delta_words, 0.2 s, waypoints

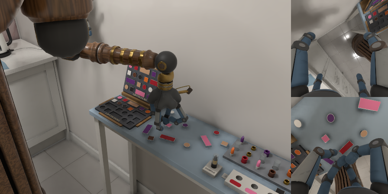R 76 644 848, 0 100 0, -45 0 -89, 25, tips 0 -22 178, 34 0 132, 0 22 179, 17 0 149. L -384 381 1321, 0 100 0, 89 0 -46, 195, tips 0 110 179, 110 0 179, 0 -110 179, -110 0 179. Base. Camera 709, 0 52 86, 100 0 0

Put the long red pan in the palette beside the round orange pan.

R right 17 down 9 near 22 ccw 1 close 1t500500500i500500500m500500500r500500500 L right 0 tipaway 0 B500500500
